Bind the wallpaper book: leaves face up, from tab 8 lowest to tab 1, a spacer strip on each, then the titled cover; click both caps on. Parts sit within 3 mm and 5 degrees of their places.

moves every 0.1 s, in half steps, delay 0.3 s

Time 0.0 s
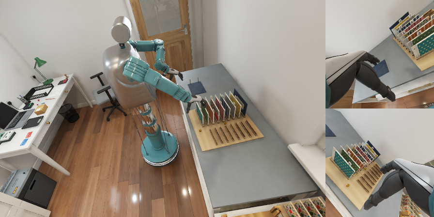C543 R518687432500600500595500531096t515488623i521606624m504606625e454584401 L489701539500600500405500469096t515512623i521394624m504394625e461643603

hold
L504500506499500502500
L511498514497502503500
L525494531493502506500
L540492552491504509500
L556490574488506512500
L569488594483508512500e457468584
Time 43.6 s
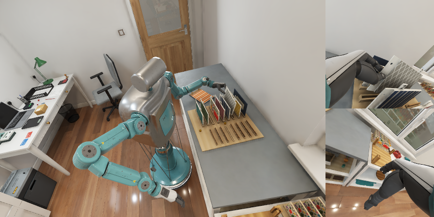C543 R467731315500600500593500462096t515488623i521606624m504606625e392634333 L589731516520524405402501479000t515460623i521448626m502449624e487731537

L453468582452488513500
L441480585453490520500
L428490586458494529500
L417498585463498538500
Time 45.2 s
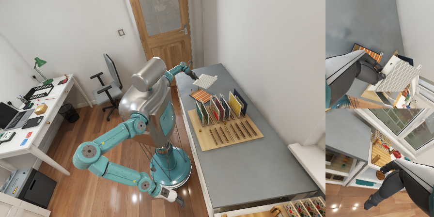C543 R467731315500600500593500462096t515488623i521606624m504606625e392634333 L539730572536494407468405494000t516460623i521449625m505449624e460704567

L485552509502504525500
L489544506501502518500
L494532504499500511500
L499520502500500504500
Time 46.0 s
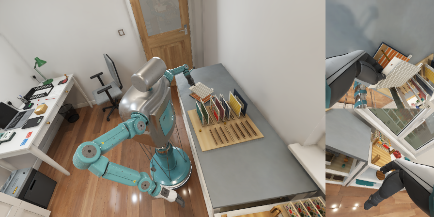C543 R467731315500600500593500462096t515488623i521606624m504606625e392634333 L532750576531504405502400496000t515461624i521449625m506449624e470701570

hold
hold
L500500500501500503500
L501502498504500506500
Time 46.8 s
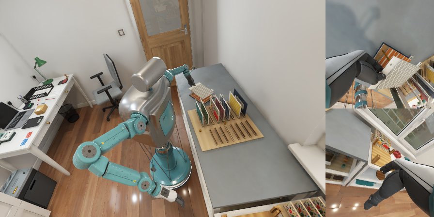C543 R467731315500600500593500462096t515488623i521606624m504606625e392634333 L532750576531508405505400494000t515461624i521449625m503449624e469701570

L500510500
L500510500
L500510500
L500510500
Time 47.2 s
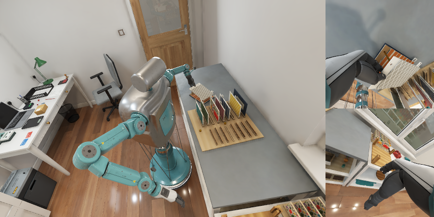C543 R467731315500600500593500462096t515488623i521606624m504606625e392634333 L532752576531512406509401490000t515461624i521449625m503449624e469700570

L500510500
L500506500
hold
hold
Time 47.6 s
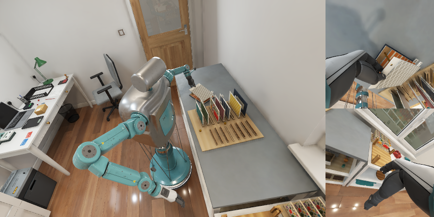C543 R467731315500600500593500462096t515488623i521606624m504606625e392634333 L532754576531512406509401490000t515461624i521450625m503449625e470701570

L500510500502500501500t503472487i498518491m502509495
L500520500505500504500t501491497i499505498m501503499
L500522500515500511500t500501500i500499500m500499500
L501518498527500517500t500501500i500498500m499498500
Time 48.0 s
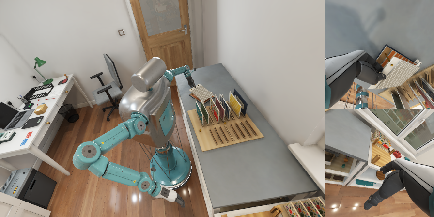C543 R467731315500600500593500462096t515488623i521606624m504606625e392634333 L532755576531513406510401490000t515461624i521450625m503449625e470701570

L499516497535500520500t500501500i500498500m499498500
L501516498533500520500t500501500i500498500m499498500
L497510505520500514500t500505500i500493500m500493500
L492502512t500506500m501492500
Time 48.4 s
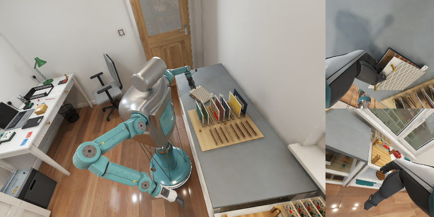C543 R467731315500600500593500462096t515488623i521606624m504606625e392634333 L532760576529532410520406473002t515464624i521447625m503446625e467699571

L485496522t500504500m501492499e500490504
L480492528t501500500i500497500m501497500e499486506
L479482532t500499500m501501500
L480474528
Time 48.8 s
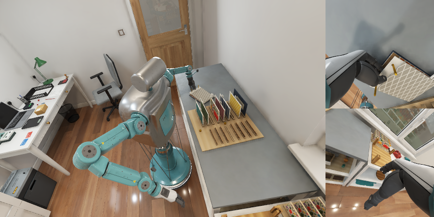C543 R467731315500600500593500462096t515488623i521606624m504606625e392634332 L531762579526541413526410465014t515468624i521441625m503439625e467697572

L487482518t500499500
hold
hold
hold
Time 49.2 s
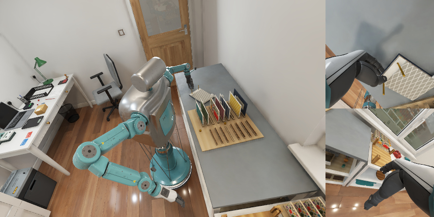C543 R467731315500600500593500462096t515488623i521606624m504606625e392634332 L527758584527541413526410465013t515468624i521440625m504439625e466694573

hold
L501490498499502497500t500503500i500497500m500497500
L500480496496506494500
L500462491492512488500
L502446486488516483500
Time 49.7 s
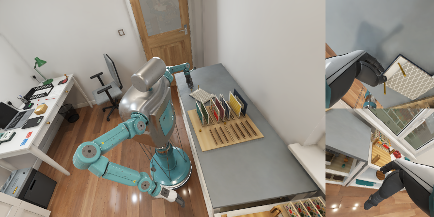C543 R467731315500600500593500462096t515488623i521606624m504606625e392634333 L527757584526541413525410465013t515467624i521439625m504439625e466694573

L508426473485524475500
L516414457481530469500
L528410436478534466500
L538414418477536463500
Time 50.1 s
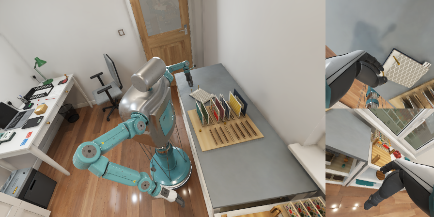C543 R467731315500600500593500462096t515488623i521606624m504606625e392634333 L527746581520531407510405470018t515470624i521437625m504437625e463692573

L547426403481538465500
L554440393484536468500e526514497
L558456384487532472500e535514496
L562468381490528473500e542516495
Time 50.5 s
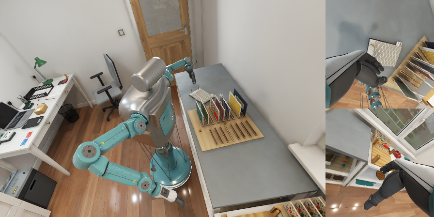C543 R467731315500600500593500462096t515488623i521606624m504606625e392634333 L534727564501515401479403485018t515470624i521437625m504436625e464695573

L563478377494526475500e550512497
L562484375497526479500
L560486374499524478500
L560488374501522478500
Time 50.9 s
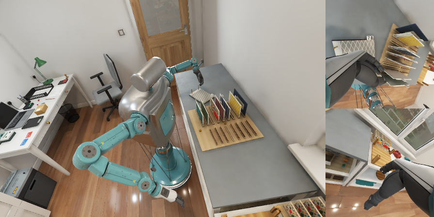C543 R467731315500600500593500462096t515488623i521606624m504606625e392634332 L546720539481510402459409498018t515470624i521437625m504436625e473697572

L559488373506520478500
L555488376508520477500
L546490385510516478500
L538492399511512481500
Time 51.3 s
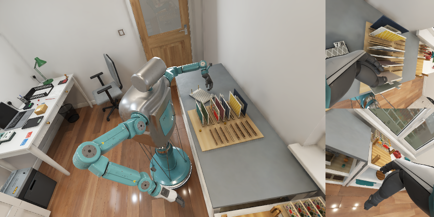C543 R467731315500600500593500462096t515488623i521606624m504606625e392634333 L557717513465515408446416507018t515470624i521437625m504436625e488695571

L530496417513510482500
L525498432514508484500
L524500429516508483500
L524504419520508481500
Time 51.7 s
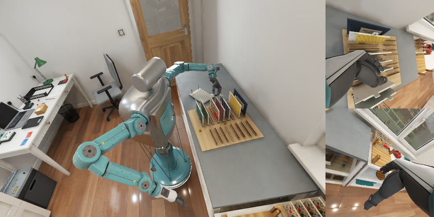C543 R467731315500600500593500462096t515488623i521606624m504606625e392634333 L565715491457528414435424508018t515470624i521437625m504436625e504684569

L522510404526510477500
L518520394533510471500
L510532392541510468500
L503544398545510465500
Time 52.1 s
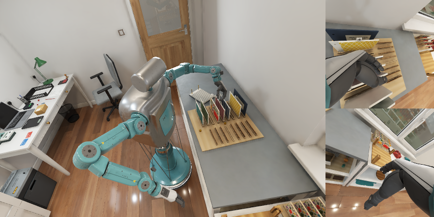C543 R467731315500600500593500462096t515488623i521606624m504606625e392634333 L569717475456546423426433502018t515470624i521437625m504436625e516691559

L497556411546508466500
L491564419546508466500
L488570426549508465500
L486574430549506465500
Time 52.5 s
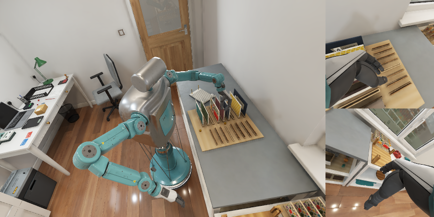C543 R467731315500600500593500462096t515488623i521606624m504606625e392634333 L571727454465576445412453491019t515470624i521437625m504436625e530699540

L484576435546506466500
L485576442543508469500
L487570452537506473500
L490560465527504479500
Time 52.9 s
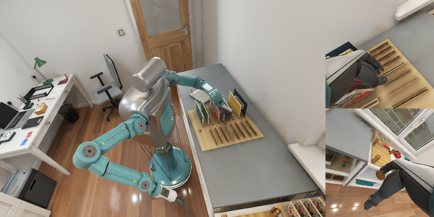C543 R467731315500600500593500462096t515488623i521606624m504606625e392634333 L569743440484596477403480484019t515470624i521437625m504436625e535705518

L492544479517504486500
L496530489510502493500
L497516497503500497500
hold
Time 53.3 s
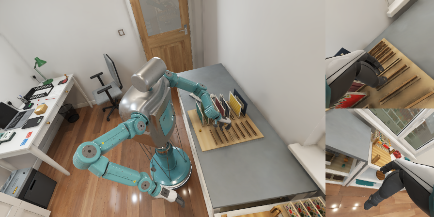C543 R467731315500600500593500462096t515488623i521606624m504606625e392634333 L567756433499600499401498485019t515470624i521437625m504436625e534709504

L500502500
hold
hold
hold
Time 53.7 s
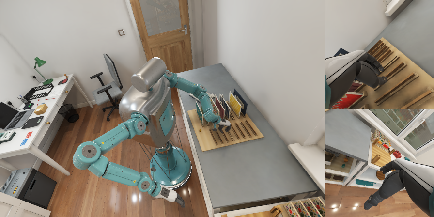C543 R467731315500600500593500462096t515488623i521606624m504606625e392634333 L567758433500600500401500485019t515470624i521437625m504436625e534710502

L500510500t500495500i500504500m500504500
L500520500
L500526500t500495500m500504500
L498524499t500496500i500504500m500505500e497502501
L500516500t500496500i500504500
L500508500t500496500i500504500m500505500
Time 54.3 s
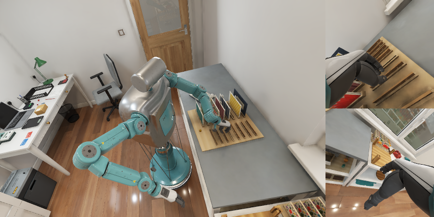C543 R467731315500600500593500462096t515488623i521606624m504606625e392634333 L567761433500600500401500485011t515465624i521440625m504440625e533711502

Lt500496500i500504500m500505500
L500502500t500496500i500504500m500505500
Lt499500500i500502500m500501500
Lt500496498i500502499m500501499
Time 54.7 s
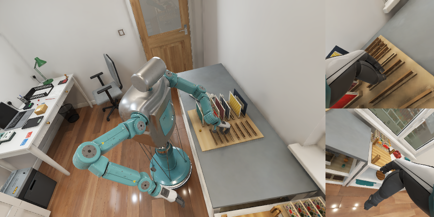C543 R467731315500600500593500462096t515488623i521606624m504606625e392634333 L567763433500600500401500485002t515462624i521444625m504445625e533711502

Lt501491497i500504498m500502498
hold
Lm500504499
L500494500
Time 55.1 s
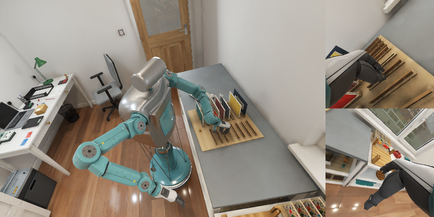C543 R467731315500600500593500462096t515488623i521606624m504606625e392634333 L567764433500600500401500485001t515461624i521445625m504445625e533711502

L500482500
L502464501497500501500m501504498
L503446503494498504500
L505430509486492507500
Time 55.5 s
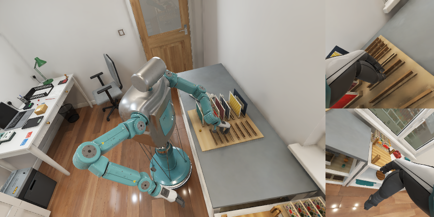C543 R467731315500600500593500462096t515488623i521606624m504606625e392634333 L567762433500600500401500485000t515460624i522445625m504445626e533711502

L507416514477488511500
L509404524468484516500e514474546
L509394533459480521500e511472558
L509392542456478524500e503476565
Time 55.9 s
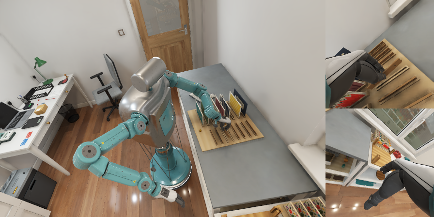C543 R467731315500600500593500462096t515488623i521606624m504606625e392634333 L567748434495599490402493481000t516460624i522445625m505446625e535708507

L507400552454476523500e493484572
L503416565454476523500
L498434581454476523500
L494454594455474521500
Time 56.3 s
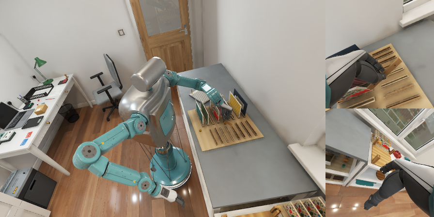C543 R467731315500600500593500462096t515488623i521606624m504606625e392634332 L569726441485590458409471471000t516460624i522445625m505446625e536703520

L491472601458474520500
L485486599464478516500
L483496594472480513500
L483502585477484511500
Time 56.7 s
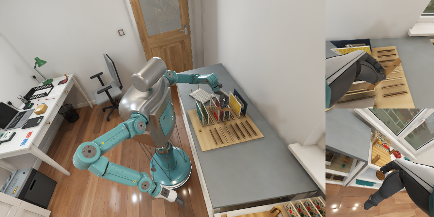C543 R467731315500600500593500462096t515488623i521606624m504606625e392634332 L567714459483568429421448469000t516460624i522445625m505446625e525702543

L483504576480486510500
L482506573482486510500
L478510576484486510500e412528528
L474514589484484510500e400562507
